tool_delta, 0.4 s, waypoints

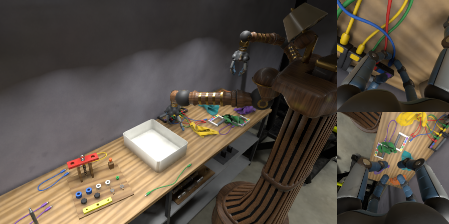R 582 683 1677, 0 100 0, -41 0 91, 44, tips 0 -32 178, 31 0 179, 0 31 178, -32 0 179. L 91 1150 1622, -4 100 4, 63 6 -78, 163, tips 0 148 155, 17 0 179, 0 -34 132, -17 0 179. Base. Camera 1170, 3 54 84, 100 -5 0

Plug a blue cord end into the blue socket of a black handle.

R500500500500500500501t500500500i500500500m500500500r500500500 L499498500496500492499t500500500i500500500m500500500r499500500 B500500500
